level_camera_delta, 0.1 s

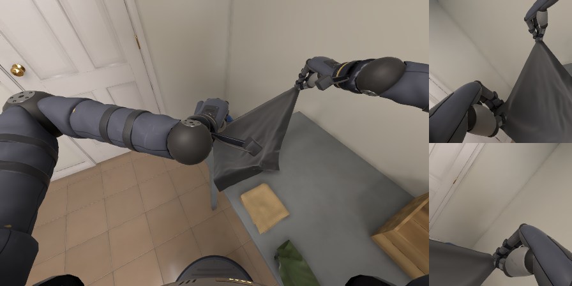R 277 298 496, -11 88 46, -21 -47 86, 0, tips 13 41 125, 20 50 125, 4 50 126, -13 47 122, -28 49 109. L 19 336 350, 11 89 44, -22 45 -86, 0, tips 15 -44 122, 22 -56 125, 4 -55 124, -13 -51 122, -28 -53 109. Base. Head 0 50. Camera 714, 0 77 64, 100 0 0

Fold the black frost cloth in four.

R492515516500500500501t504519493i499489496m501494497r500500500l500501500 L492514515501497499500t502491496i499508497m500502499r500500500l500500500 B500500500
